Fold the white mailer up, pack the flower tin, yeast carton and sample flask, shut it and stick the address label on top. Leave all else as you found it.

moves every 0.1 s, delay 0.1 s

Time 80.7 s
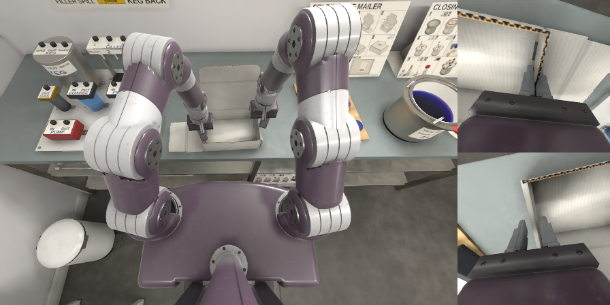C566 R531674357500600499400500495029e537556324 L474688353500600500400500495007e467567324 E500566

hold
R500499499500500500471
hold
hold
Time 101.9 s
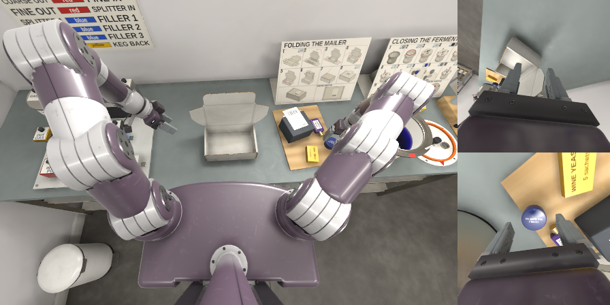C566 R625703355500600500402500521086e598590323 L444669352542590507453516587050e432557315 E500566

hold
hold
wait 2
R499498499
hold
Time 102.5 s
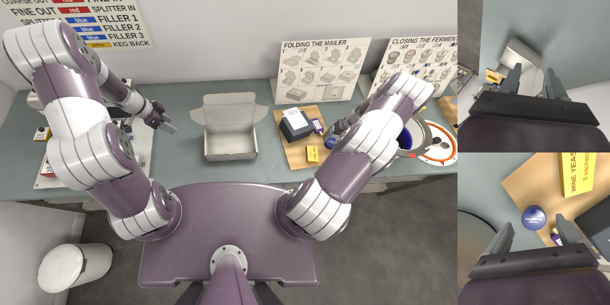C566 R624703355500600500402500521086e598590323 L444669352542590507453516587050e432557315 E500566

hold
R499499499
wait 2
R500512500
R500523501
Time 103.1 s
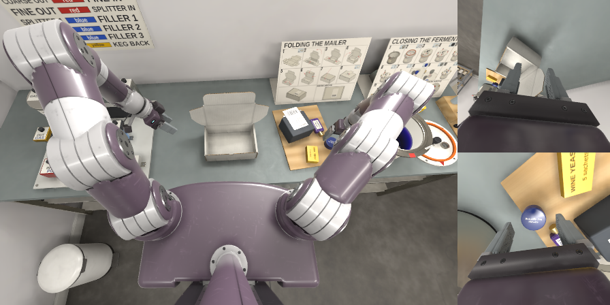C566 R624703355500600500402500521086e598590323 L444669352542590507453516587050e432557315 E500566

R500522501
R500516500
R500508499
hold
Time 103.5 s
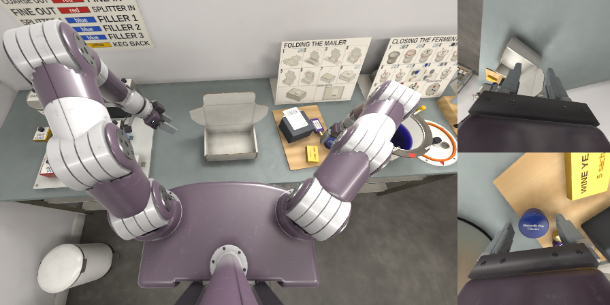C566 R624712356499600500402500521086e599599324 L444669352542590507453516587050e432557315 E500566

hold
R499499499500500500494
hold
R499499500500500500494
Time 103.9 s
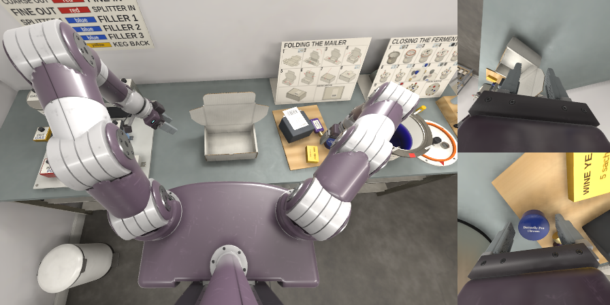C566 R625713356500600500402500521080e599600325 L444669352542590507453516587050e432557315 E500566

hold
R500499499500500499494
hold
R499498499500500500494
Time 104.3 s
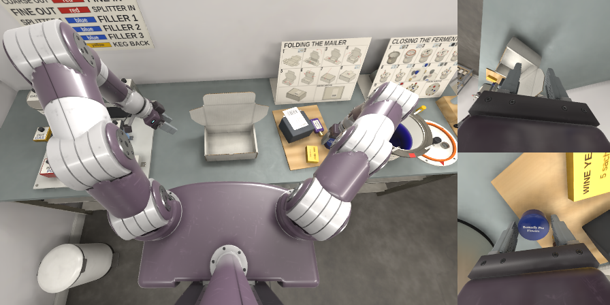C566 R625713356500600500402500521068e599600325 L444669352542590507453516587050e432557315 E500566

hold
R499499499500500500494
hold
R500499499501500500494
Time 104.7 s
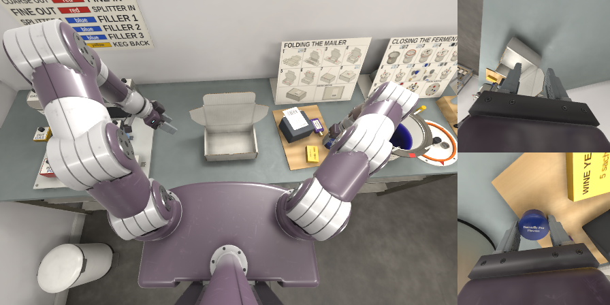C566 R625713356500600500402500521057e599599325 L444669352542590507453516587050e432557315 E500566

hold
R500499499500500500494
hold
hold
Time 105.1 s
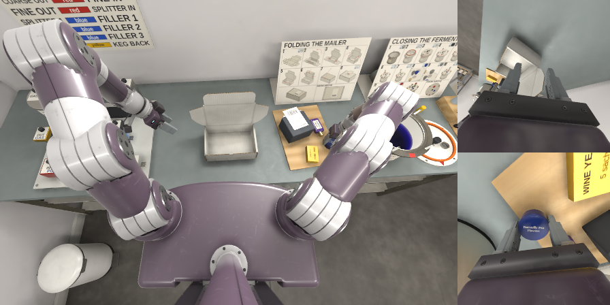C566 R625713356500600500402500521056e599599325 L444669352542590507453516587050e432557315 E500566

R499475499
R499452499
R497444499
R491449499
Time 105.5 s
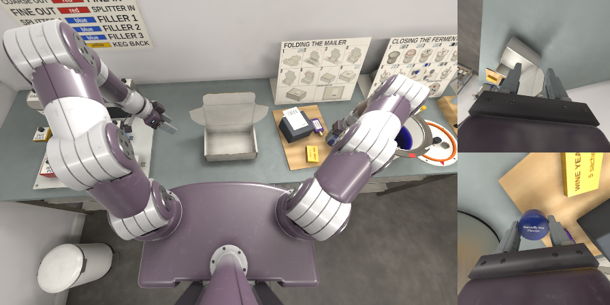C566 R624703356501600501402500521056e597590323 L444669352542590507453516587050e432557315 E500566

R471466497499498501500
R449484496499497501500
R438494495500496500500
R433497494500495500500
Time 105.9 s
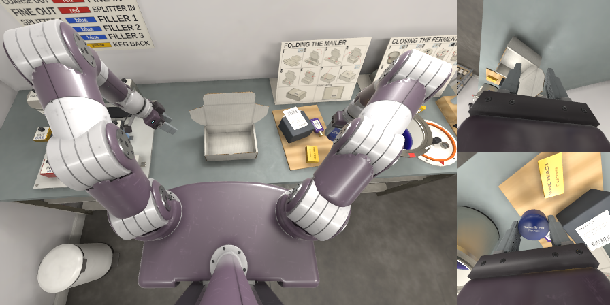C566 R612689355500600500402500519056e589574322 L444669352542590507453516587050e432557315 E500566

R432498494500496501500
R433499494500496502500
R433499493500496501500
R433499493500496501500
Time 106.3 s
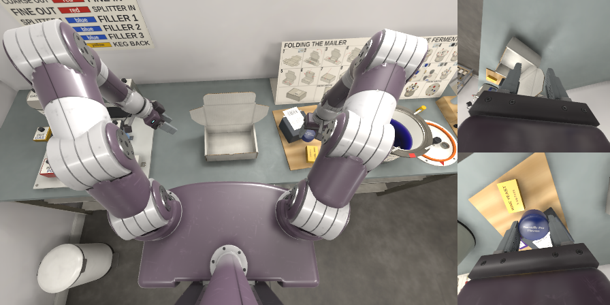C566 R584688353501600500401501512056e573568326 L444669352542590507453516587050e433557315 E500566

R432499494500496501500
R433499494500496501500
R432499494500495501500
R433499493500495501500
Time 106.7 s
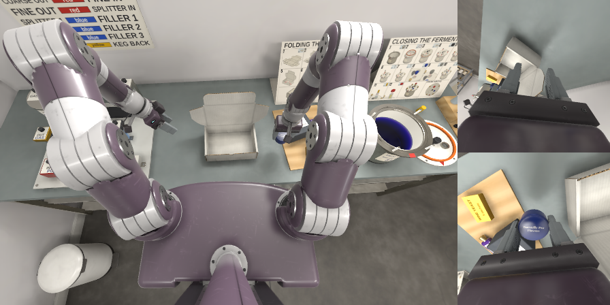C566 R554688351501600501400501506056e552565329 L444669352542590507453516587050e433557315 E500566

R433499493500496501500
R433499494500496502500
R433500494500496502500
R437502494500496501500
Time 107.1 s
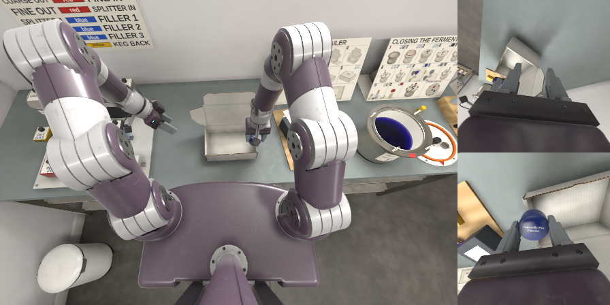C566 R525688348501600500400501500056e531565327 L445669352542590507453516587050e433557315 E500566

R452515495500497501500
R470530497500498502500
R486544498
R497550499
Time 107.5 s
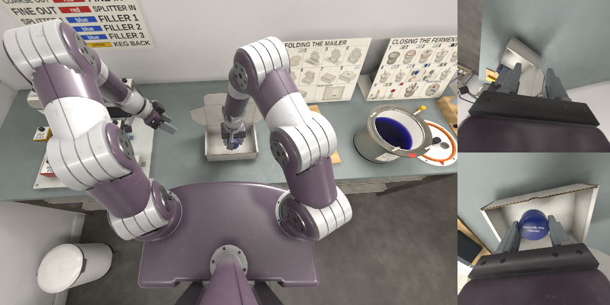C566 R504695347501600500400501495056e516573326 L445669352543590507453516587050e433557315 E500566

R501542499
R501529498
R500514498
hold
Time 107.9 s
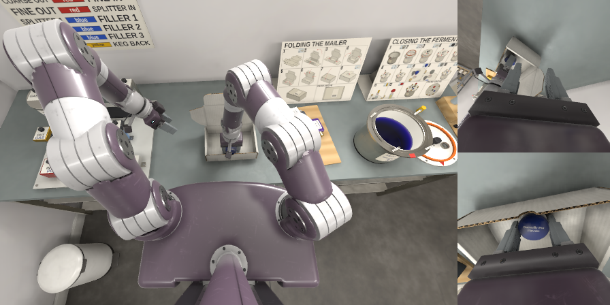C566 R503714347500600500400500495056e512589330 L445669352542590507453516587050e433557315 E500566

R501500499500500500500
hold
R501499500500500500511
hold
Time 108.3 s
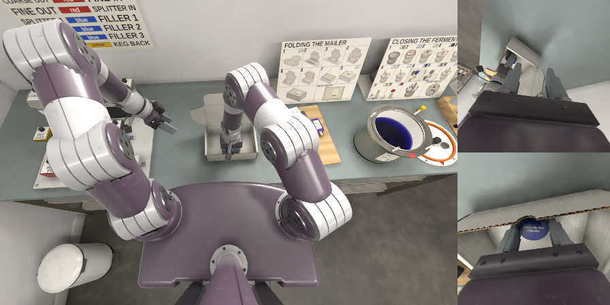C566 R503715347500600500400500495056e512590331 L445669352543590507453516587050e433557315 E500566

hold
hold
R501496499
R501477499
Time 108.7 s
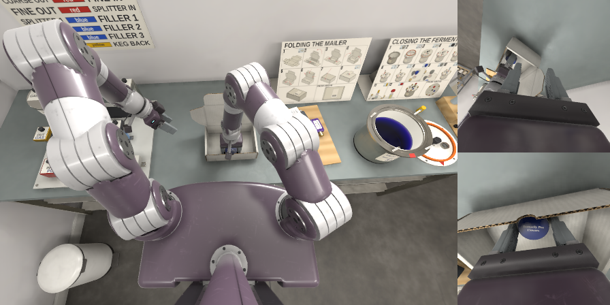C566 R503715347500600500400500495067e512590331 L445669352543590507453516587050e433557315 E500566

R501456499
R501447499
R505449498
R522464496499501500500
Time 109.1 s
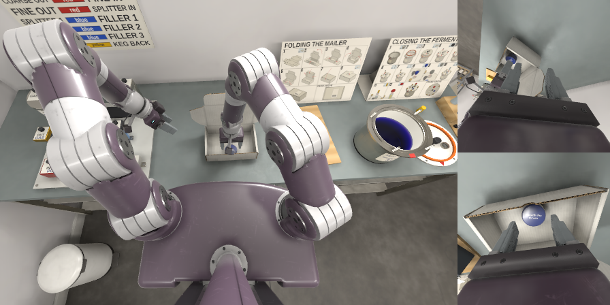C566 R503699347500600501400500495067e514576326 L445669352543590507453516587050e433557315 E500566

R541480494499502500500
R555491492499503500500
R563497491499503499503
R565499489498503499500
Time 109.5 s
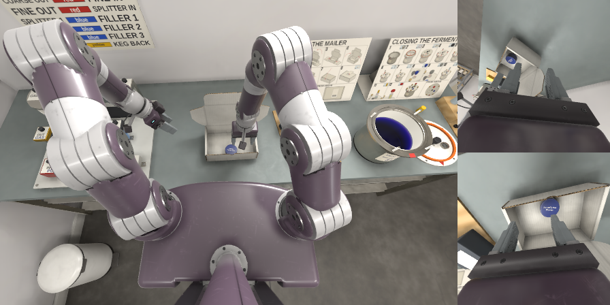C566 R518688345499600500400499498067e527565325 L445669352543590507453516587050e433557315 E500566

R565499488497503499500
R565499488497503499500
R564500489497503500500
R565500490499503500500
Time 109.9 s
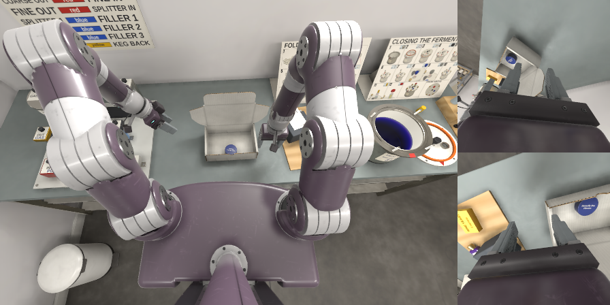C566 R546688341499600497400499502070e547563326 L444669352543590507453516587050e433557315 E500566

R565500490501503499503
R565500490502503499500
R564499490502503499500
R565499490502503498500
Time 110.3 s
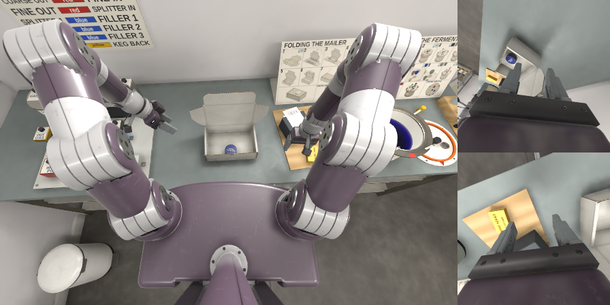C566 R574688337498600498400498506073e570564322 L444669352543590507453516587050e433557315 E500566

R560500490501503498500
R538500493
R514500497
R501499499500500498500
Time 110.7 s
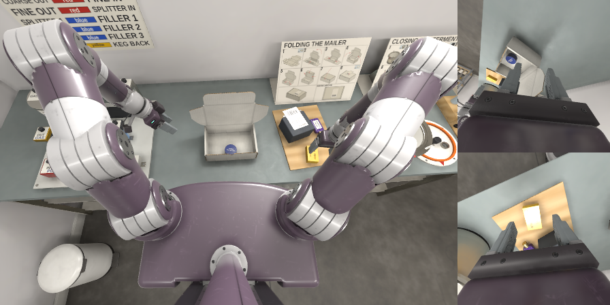C566 R597688334498600500401498510073e585565316 L444669352542590507453516587050e432557315 E500566

hold
hold
R502513513
R504528524
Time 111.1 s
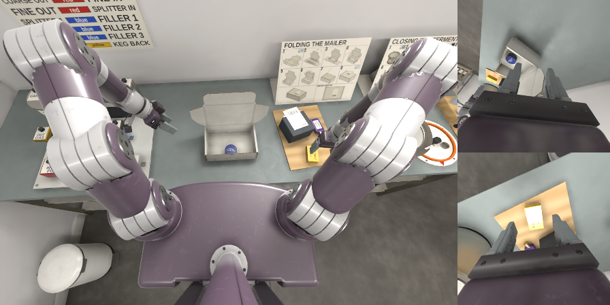C566 R598688334500600500400500510073e585565315 L444669352542590507453516587050e433557315 E500566

R503540518
R501546506
R499541499
R499529498
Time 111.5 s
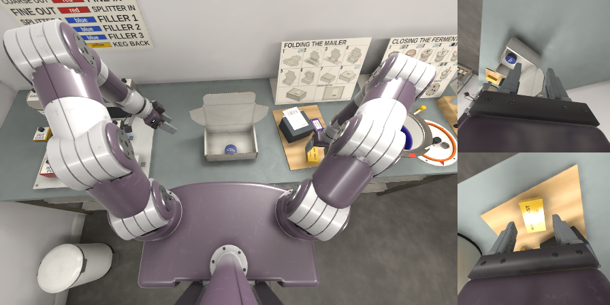C566 R599705341500600499400500510073e588581324 L444669352542590507453516587050e432557315 E500566

R499515498
hold
R500500500
R500499500500500500494
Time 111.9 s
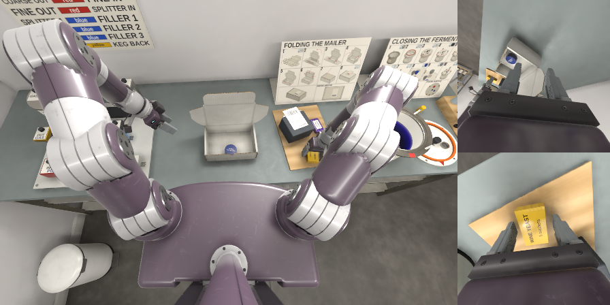C566 R599713341500600500400500510073e589589326 L444669352542590507453516587050e432557315 E500566

hold
hold
R500499499501500500494
hold
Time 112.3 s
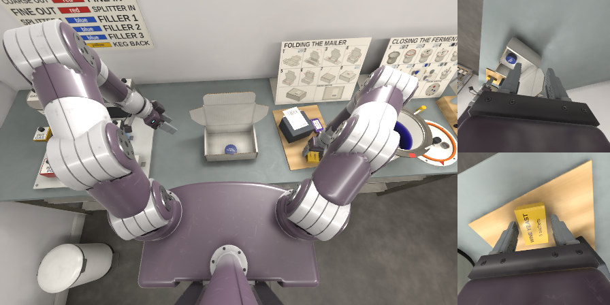C566 R599713341500600500400500510067e589589326 L444669352542590507453516587050e432557315 E500566

R500499499500500500494
hold
R499499499500500500494
hold
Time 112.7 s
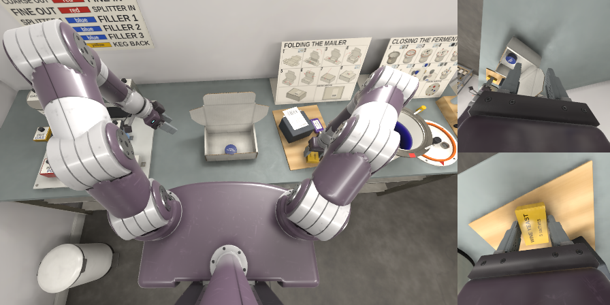C566 R599713341500600500400500510055e590589326 L444669352542590507453516587050e432557315 E500566

R500499499500500500494
hold
R500499499500500500494
hold
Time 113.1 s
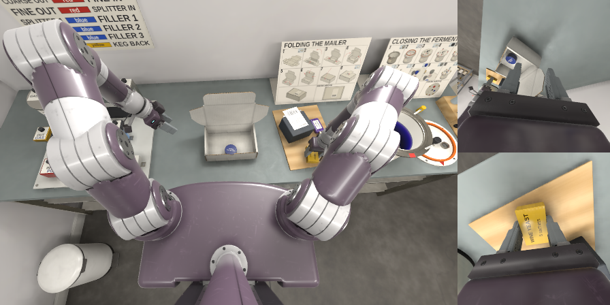C566 R599713341500600500400500510049e590589326 L444669352542590507453516587050e432557315 E500566

hold
R499477500
R499454500
R498446499
R494451500
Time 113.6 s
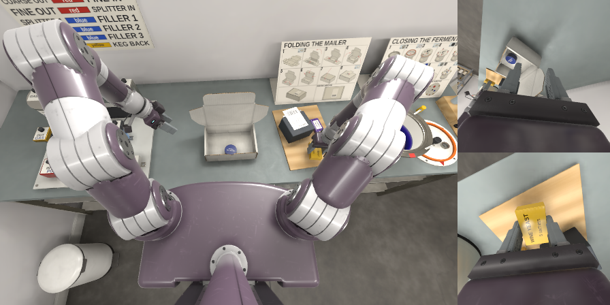C566 R599701341500600501400500510049e587580323 L444669352542590507453516587050e432557315 E500566

R477466505500499500500
R458483510500498500500
R445493512499497501500
R439498513499496501500
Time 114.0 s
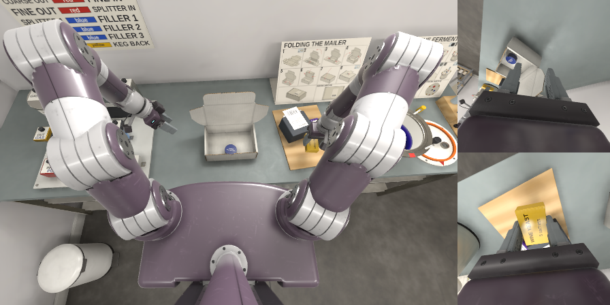C566 R586688344501600500400501508049e577566321 L444669352542590507453516587050e432557315 E500566

R437499514500496501500
R437499513501497501500
R438499513500497501500
R438499513500496501500
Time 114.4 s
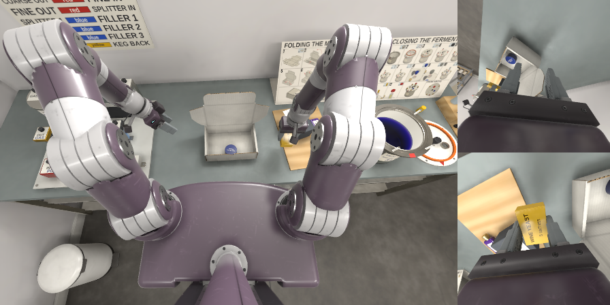C566 R559688351501600500400501503049e558565327 L444669352542590507453516587050e433557315 E500566

R437500514500496501500
R438500514500497501500
R439500514501497502500
R443504513501497502500
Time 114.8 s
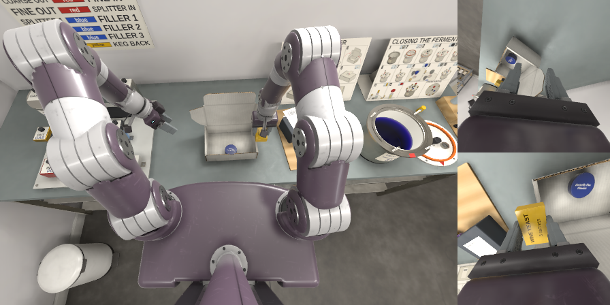C566 R532688357501600500400501498049e539567329 L445669352542590507453516587050e433557315 E500566

R459518508500498501500
R478533504500499501500
R492544501
R499549499e493541518 Le500501500
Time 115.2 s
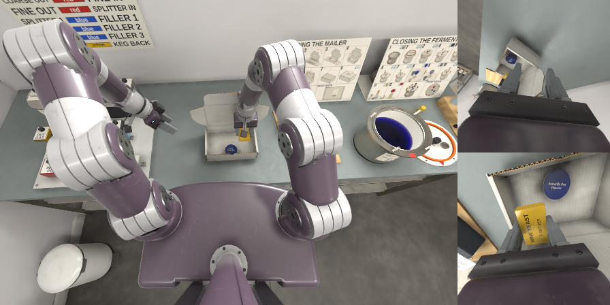C566 R517699361501600499400501495049e527577332 L445669352542590507453516587050e433557315 E500566

R501540499
R501528499
R500513498
R500503498
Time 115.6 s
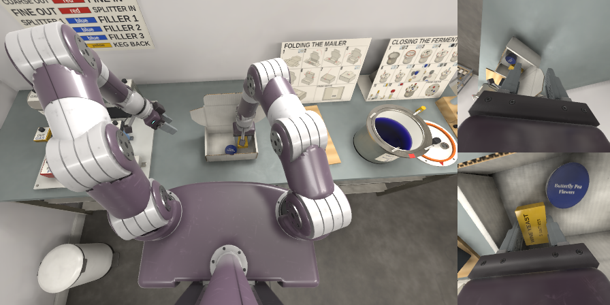C566 R517715361500600500400500495049e525592337 L445670352542590507453516587050e433557315 E500566

hold
hold
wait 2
R502499499
R502500500
